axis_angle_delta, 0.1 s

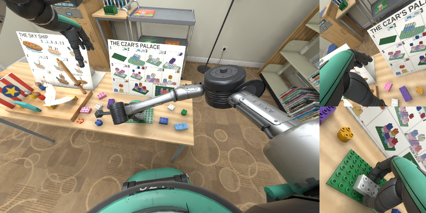R 448 64 26, -1 -18 -98, 99 -16 2, 31, tips 14 20 124, 23 65 125, 4 66 124, -10 43 56, -22 42 51. L 554 215 312, 0 0 -100, -100 0 0, 96, tips 15 12 123, 21 -106 124, 4 -106 125, -12 -107 122, -28 -104 102. Base. Camera 139 -9 529, 57 -8 -82, -12 -99 2

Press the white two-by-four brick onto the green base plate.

right position: 0.0 0.0 0.8; rotation: -0.34 0.93 0.10 0.1; gripper: 4.8; thumb: 0.0 -0.6 -0.1; index: 0.1 1.3 0.1; middle: 0.1 1.1 0.0; ring: 0.0 -0.2 0.4; little: 0.0 -0.1 0.4
left position: 0.0 0.0 0.0
base: 0.0 0.0 0.0
